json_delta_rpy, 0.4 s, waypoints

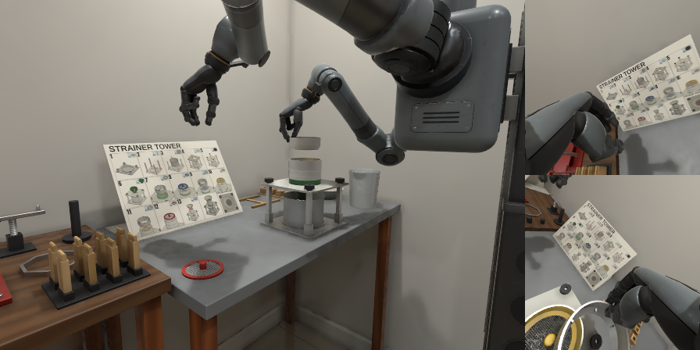R 511 -102 280, -1 -2 -100, 97 24 -1, 0, tips 16 41 123, 24 54 124, 6 53 124, -14 42 56. L 585 227 334, -2 1 -100, -96 -28 1, 23, tips 17 -27 124, 25 -66 125, 6 -67 124, -13 -40 67. Base. Camera -35 775 312, 60 -79 -15, -80 -61 0

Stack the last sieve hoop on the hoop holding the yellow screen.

{"right": {"position": {"x": -20.7, "y": 45.3, "z": 6.6}, "rotation": {"roll": 0.0, "pitch": -0.2, "yaw": -3.3}, "thumb": {"thumb_x": 6.8, "thumb_y": 36.8, "thumb_z": -21.9}, "index": {"index_x": -1.0, "index_y": -19.4, "index_z": -9.8}, "middle": {"middle_x": 0.0, "middle_y": -18.0, "middle_z": -10.7}, "ring": {"ring_x": 0.1, "ring_y": 0.0, "ring_z": -0.1}}, "left": {"position": {"x": -0.6, "y": 0.2, "z": 0.3}, "thumb": {"thumb_x": 0.1, "thumb_y": -0.1, "thumb_z": 0.0}, "index": {"index_x": 0.0, "index_y": -0.1, "index_z": 0.0}, "middle": {"middle_x": 0.0, "middle_y": 0.9, "middle_z": 0.1}, "ring": {"ring_x": -0.1, "ring_y": 0.1, "ring_z": -0.5}}, "base": {"forward": -0.2, "left": 0.0, "turn_left": 0.0}}
